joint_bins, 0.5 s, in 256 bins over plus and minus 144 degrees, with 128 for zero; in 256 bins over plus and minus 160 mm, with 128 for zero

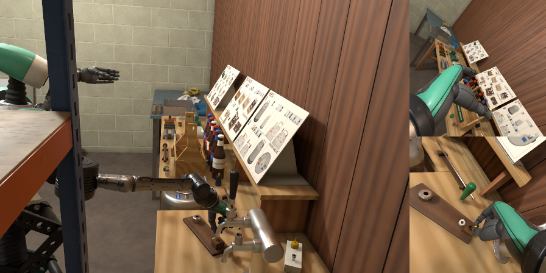R joints 111 91 -115 80 97 -42 -9, 490 -601 871, -1 -1 -100, 100 -9 -1, 0, tips 15 38 124, 16 56 125, 6 44 68, -10 40 60, -21 40 54. L joints 62 49 -17 144 32 -87 134, 475 147 1277, 72 -69 -8, -69 -72 2, 96, tips 15 12 123, 21 -106 124, 4 -106 125, -13 -107 122, -28 -104 102. Torso joints 224. Base. Camera -160 -1253 1494, 62 72 -31, 77 -64 6

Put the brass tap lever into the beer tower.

135 136 133 138 115 121 136 0 128 128 128 128 128 128 128 129 127 127 130 128 128 128 128 128 128 128 128 128 128 128 255 128 128 128 128 128 128 128 128 128 128 128 128 128 128 128 127 128 128 128
